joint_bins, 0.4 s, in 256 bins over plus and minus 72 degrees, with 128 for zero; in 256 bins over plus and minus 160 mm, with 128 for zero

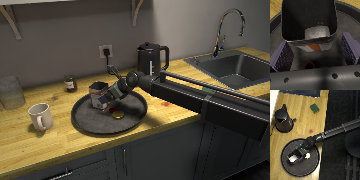R joints -30 155 180 23 -39 152, 790 476 80, 56 60 -57, 73 -68 0, 94. Torso joints 625. Base. Camera 25 611 552, 81 -29 -51, -36 -93 -3

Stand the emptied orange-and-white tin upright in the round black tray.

131 99 99 138 133 118 255 128 128 128 128
